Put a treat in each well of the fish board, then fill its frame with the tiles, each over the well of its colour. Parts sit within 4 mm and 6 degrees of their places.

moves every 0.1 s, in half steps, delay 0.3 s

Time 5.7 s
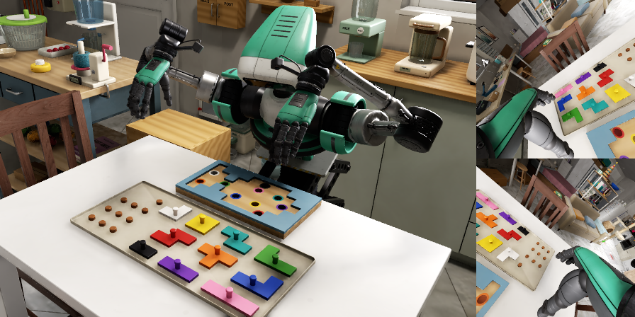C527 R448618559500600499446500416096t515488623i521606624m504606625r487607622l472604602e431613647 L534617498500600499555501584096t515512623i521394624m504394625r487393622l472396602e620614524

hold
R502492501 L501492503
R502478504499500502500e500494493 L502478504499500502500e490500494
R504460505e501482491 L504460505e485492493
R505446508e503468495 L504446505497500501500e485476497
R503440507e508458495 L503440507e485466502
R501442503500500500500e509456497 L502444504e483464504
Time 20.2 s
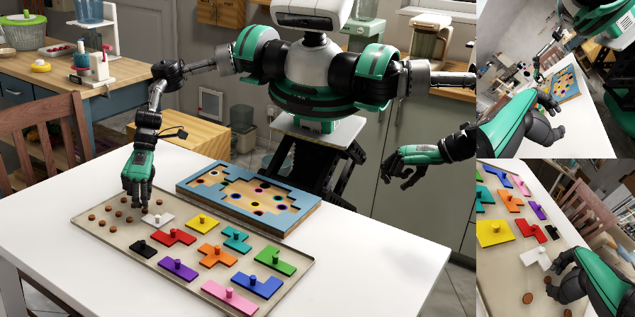C527 R444671522500600499484499401026t515526625i524568625m506567625r490540566l479539560e446618631 L606641504473596510589528463026t515474624i523433625m506433625r490460567l479461560e680591558

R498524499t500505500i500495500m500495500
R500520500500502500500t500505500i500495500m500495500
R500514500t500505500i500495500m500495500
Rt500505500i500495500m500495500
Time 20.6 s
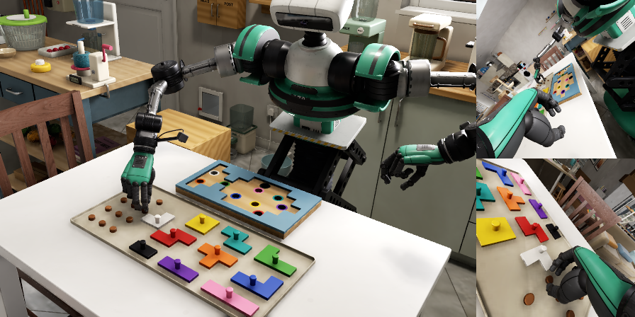C527 R444675521500600499484499401019t515530625i524564625m506563625r490540566l479539560e447619630 L605641504473596510589528463026t515474624i523433625m506433625r490460567l479461560e680591558

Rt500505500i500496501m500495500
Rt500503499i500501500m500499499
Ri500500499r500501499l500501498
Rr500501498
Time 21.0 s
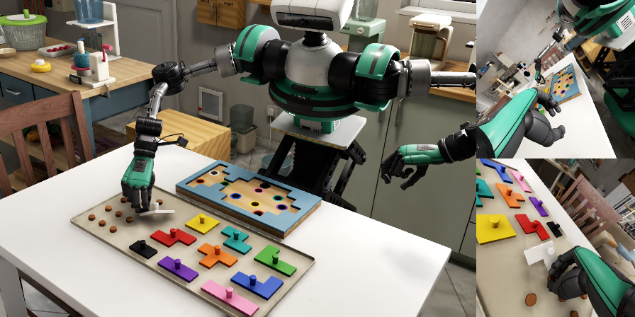C527 R444676521500600499483499401009t515534625i524557625m506558626r490540566l479539560e447620630 L606641504473596509589528463026t515474624i523433625m506433625r490460567l479461560e680591558

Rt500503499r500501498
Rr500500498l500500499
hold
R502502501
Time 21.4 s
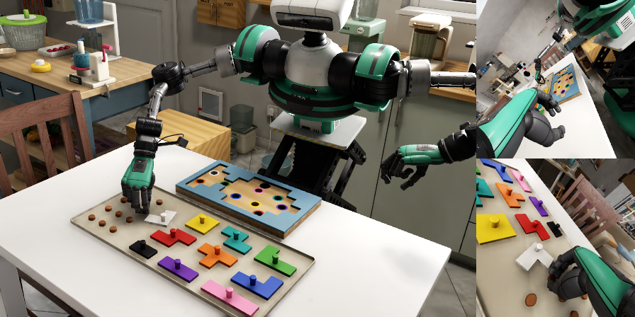C527 R444676521500600499483499401009t515535624i524558625m506559625r490541564l479540558e447620630 L606641504473596510589528463026t515474624i523433625m506433625r490460567l479461560e680591558

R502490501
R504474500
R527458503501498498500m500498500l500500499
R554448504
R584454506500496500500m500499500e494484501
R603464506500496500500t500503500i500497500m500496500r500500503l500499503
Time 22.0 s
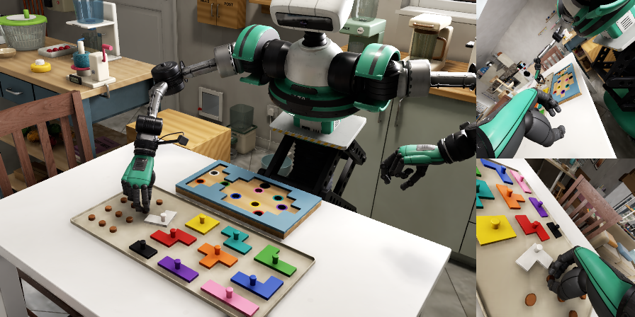C527 R445673521500600499484499401006t515537624i524557625m506558625r490540563l479540557e447619631 L605641504473596510589528463026t515474624i523433625m506433625r490460567l479461560e680591558

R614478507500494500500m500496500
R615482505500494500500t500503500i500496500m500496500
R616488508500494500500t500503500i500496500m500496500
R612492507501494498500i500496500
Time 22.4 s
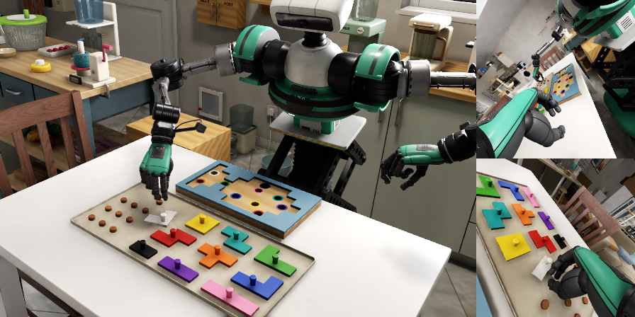C527 R460666522500600499486499401004t515538624i524556625m506556625r490540563l478539557e446617631 L606641504473596510589528463026t515474624i523433625m506433625r490460567l479461560e680591558

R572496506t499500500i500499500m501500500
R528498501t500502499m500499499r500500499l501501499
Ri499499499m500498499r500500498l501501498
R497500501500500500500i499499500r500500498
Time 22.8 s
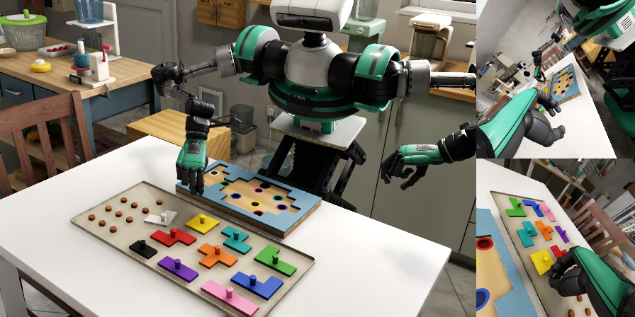C527 R483663523500600499490499401000t516541624i524552625m506551625r490540566l478539559e447619625 L606641504473596510589528463026t515474624i523433625m506433625r490460567l479461560e680591558

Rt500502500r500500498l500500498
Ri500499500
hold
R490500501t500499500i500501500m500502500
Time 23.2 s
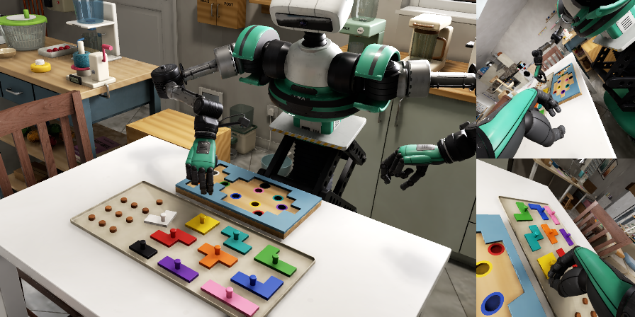C527 R487662524500600499490499400000t515541624i523552625m506551625r490540564l479540558e448620624 L605641504473596510589528463026t515474624i523433625m506433625r490460567l479461560e680591558

R475498498t500493500i501509501m500509501r500500502l500500502
R446498496t500487500i502513500m500514500
R418498495t500487500i500514500m500514500r500500502
R396502495i499508500r500500502l500500501
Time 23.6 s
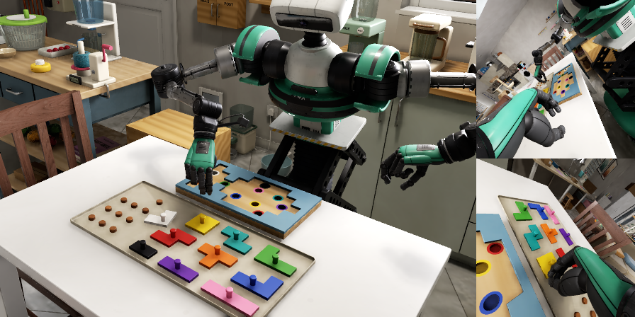C527 R485663524500600499490499400000t515540624i524552625m506552625r490540563l479539557e448620624 L606641504473596510589528463026t515474624i523433625m506433625r490460567l479461560e680591558

R387504494
R383510494
R386516493
R406528494
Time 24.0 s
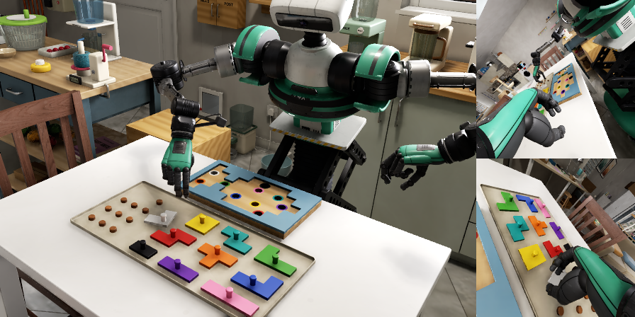C527 R468663523500600500490500400025t515527624i524567626m507567625r490540566l478539559e446618629 L606641504473596510589528463026t515474624i523433625m506433625r490460567l479461560e680591558

R436536497
R468532498
R488522500e501500498
R500512500
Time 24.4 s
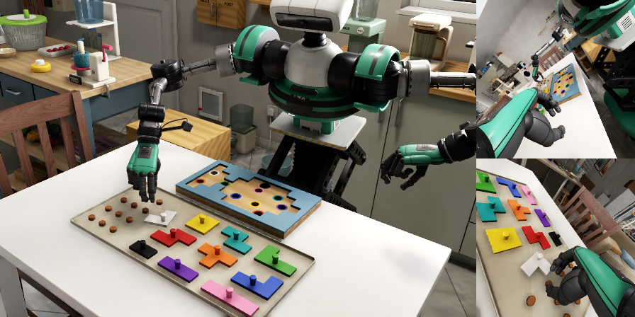C527 R446668521501600500491500400026t515526624i524567626m507568625r490540566l478539559e446618631 L605641504473596510589528463026t515474624i523433625m506433625r490460567l479461560e680591558

hold
R500500500
hold
hold
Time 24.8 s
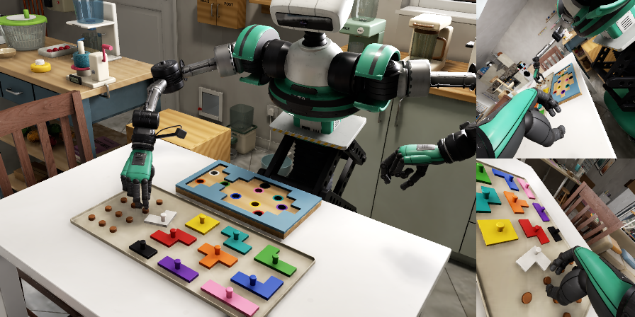C527 R444671521500600499490499400026t515526624i524567626m507568625r490540566l478539559e446618631 L606641504473596510589528463026t515474624i523433625m506433625r490460567l479461560e680591558

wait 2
R502508501
R502516501t500502500i500496500m500497500
R502524501t500505500i500494500m500495500
R500524500i500493499m500495500
R500520500t500504500i500493499m500495500
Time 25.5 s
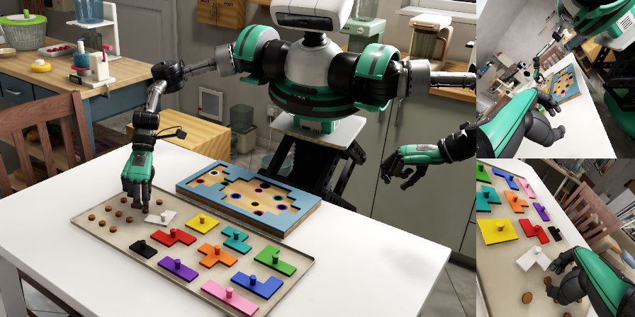C527 R445673521500600499490499400025t515526624i524566626m507567625r490540566l478539559e447619631 L606641504473596510589528463026t515474624i523433625m506433625r490460567l479461560e680591558

R500512500t500504500i500494500m500495500
Rm500495500
Rt499499500i500495500m500499500
Rt500503499i500499499m500499499r500500499
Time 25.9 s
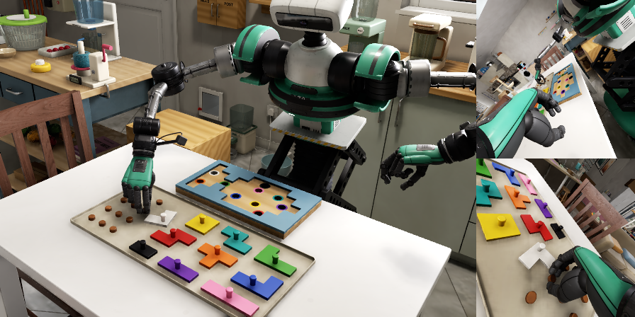C527 R445677521500600499490499400013t516531624i524558625m507561625r490540566l478539559e447620630 L605641504473596510589528463026t515474624i523433625m506433625r490460567l479461560e680591558

Rr500500498l501500499
Rm500499499r500500497l501500498
hold
hold
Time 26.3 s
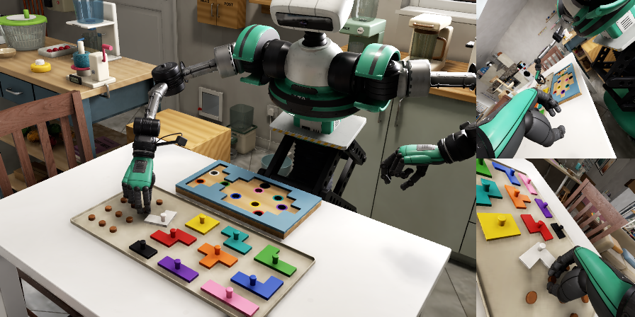C527 R445677521500600499490499400011t515531624i524556625m507559625r490540566l478539559e447620630 L606641504473596510589528463026t515474624i523433625m506433625r490460567l479461560e680591558

R500488500
R504472500
R528454501498498499500
R554448504
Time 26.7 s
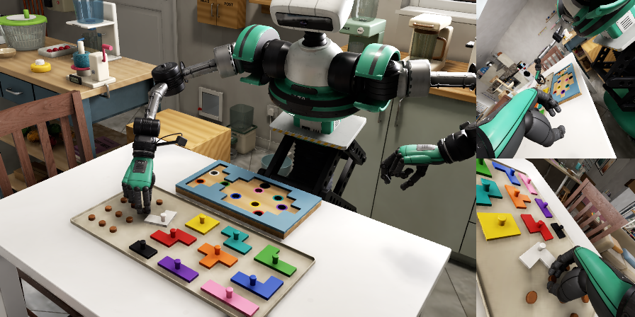C527 R445676521500600500490500400011t515532624i524557625m507560625r490540563l479539557e447620630 L606641504473596510589528463026t515474624i523433625m506433625r490460567l479461560e680591558

R582454505500498500500
R603464506
R615476505500496500500e500498486
R615482505e502500478
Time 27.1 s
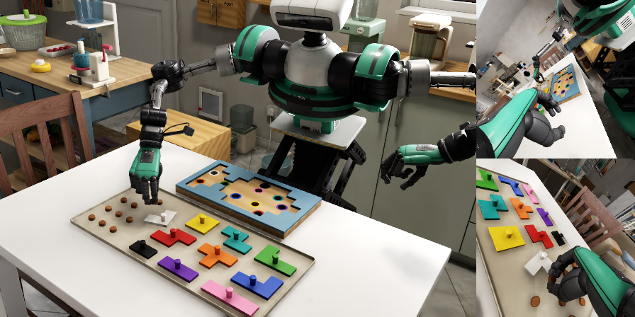C527 R454667522500600499491499400011t515532624i524557625m507560625r490540563l479539557e446618631 L606641504473596510589528463026t515474624i523433625m506433625r490460567l479461560e680591558

R614488507
R614490507501498498500
R614496507501496498500
R615498505
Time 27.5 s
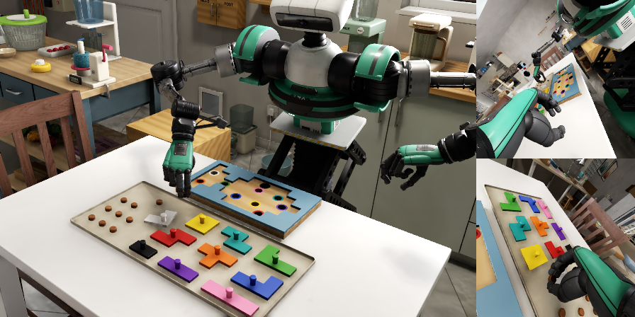C527 R478663523500600498493498400011t515532624i524557625m507560625r490540563l479539557e447619628 L605641504473596510589528463026t515474624i523433625m506433625r490460567l479461560e680591558

R617500506502496501500e522518440
R617502506e526518434
R615504505500496500500e532520432
R614508507e539526432
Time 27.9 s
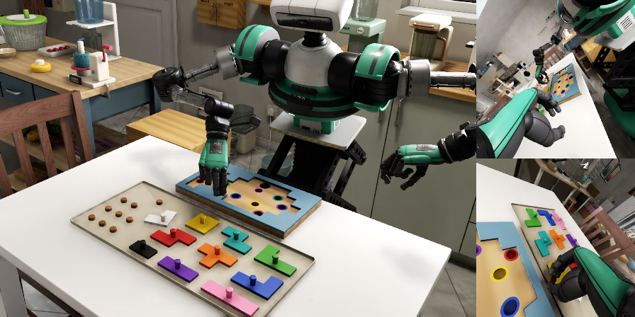C527 R499663524501600499495499400011t515532624i524557625m507560625r490540563l479539557e449622621 L605641504473596510589528463026t515474624i523433625m506433625r490460567l479461560e680591558

R612512507500498500500e546526432
R607518507500498500500e551526435
R588520504
R562524504
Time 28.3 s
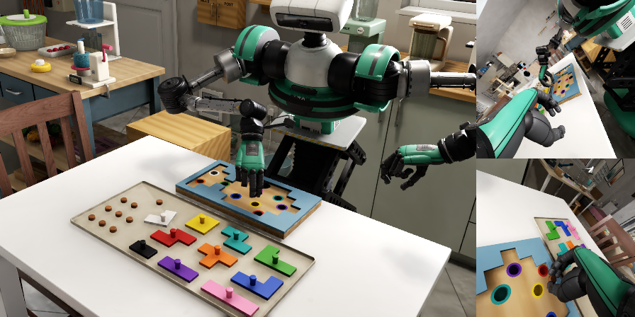C527 R525664525500600499497499400011t515532624i524557625m507560625r490540563l479539557e458627603 L605641504473596510589528463026t515474624i523433625m506433625r490460567l479461560e680591558

R532520502
R513516501
hold
hold
